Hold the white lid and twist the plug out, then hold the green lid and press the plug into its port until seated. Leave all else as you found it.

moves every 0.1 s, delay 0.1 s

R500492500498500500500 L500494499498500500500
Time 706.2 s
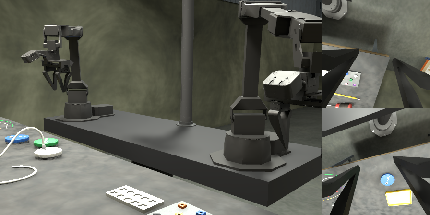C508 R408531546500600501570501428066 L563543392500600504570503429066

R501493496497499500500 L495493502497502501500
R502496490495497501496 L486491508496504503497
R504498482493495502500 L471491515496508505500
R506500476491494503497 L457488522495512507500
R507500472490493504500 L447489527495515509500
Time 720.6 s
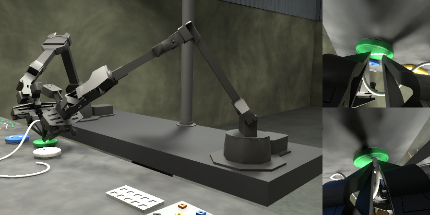C508 R408565509544574449571505570009 L408565504435570531461505408022

hold
R500474493
R500477494495500500500
R500478495
hold
hold
R500478495495500500513
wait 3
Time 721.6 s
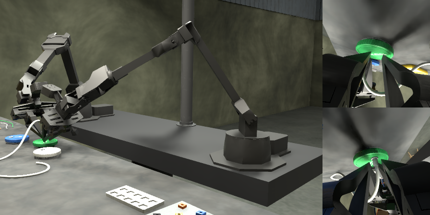C508 R408565509544574449571505570022 L408565504435570531461505408022

R499477496 L505515499499501497500
R498475498 L502500498499500499500
R496473500496500500500 L498486498500500502500
R494470502 L495471498500499504500
R491465506496500500504 L496462497500499505500
R488459510496501500500 L503457496500499504500
R483453515496501500517 L511447493500500505508
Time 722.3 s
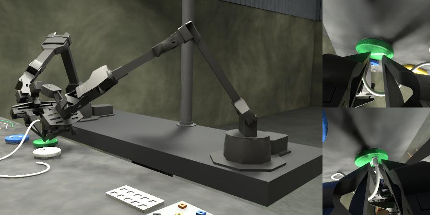C508 R407564510545574450571505570026 L408565503436570530462505408022

R478446520 L521435490500500505500
R476445521496501500508 L526433488500500505513
R477448519 L526437487
R483456514 L521448489
R489466509 L514460492
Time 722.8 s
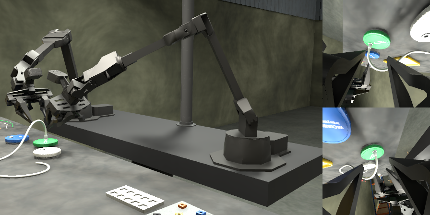C508 R401554517544574450571504570051 L414554501436571530462505408042

hold
hold
hold
hold
hold
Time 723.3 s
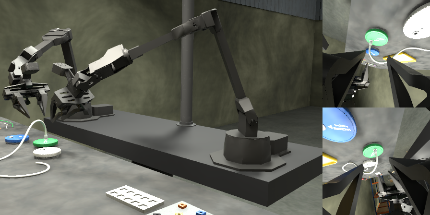C508 R398550519545574450572504570051 L418548499436570530462505408042

hold
hold
hold
hold
hold
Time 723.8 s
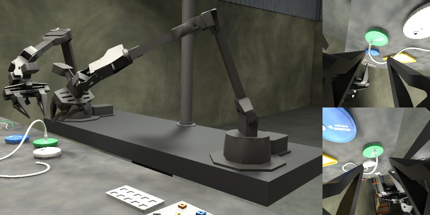C508 R398550520545574450572504570051 L418548499436570530462505408042

done
